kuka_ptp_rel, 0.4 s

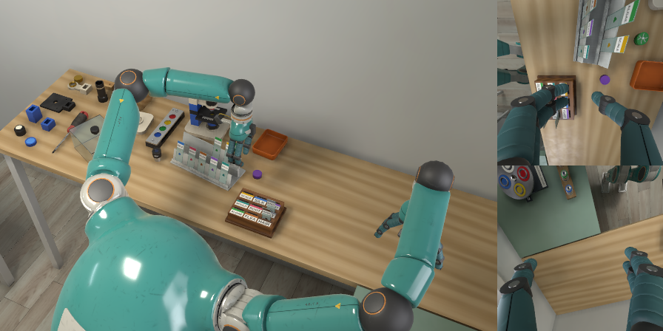R joints 20 128 22 88 -54 100 108, 435 -422 1080, 0 0 -100, 0 100 0, 126, tips 0 -75 146, 12 74 147, -12 74 147. L joints 133 65 -87 99 -68 89 74, 508 140 956, -2 -2 -100, 98 20 -2, 34, tips 0 26 146, 12 -25 146, -12 -25 147. Torso joints 367. Base. Camera -382 -601 2140, 53 43 -73, 63 -77 1

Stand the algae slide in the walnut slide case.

R: PTP_REL {A1 0.10, A2 -0.02, A3 0.01, A4 -0.01, A5 -0.01, A6 0.07, A7 0.01}
L: PTP_REL {A1 -2.33, A2 9.44, A3 -0.22, A4 -2.92, A5 -2.29, A6 2.26, A7 -15.80}
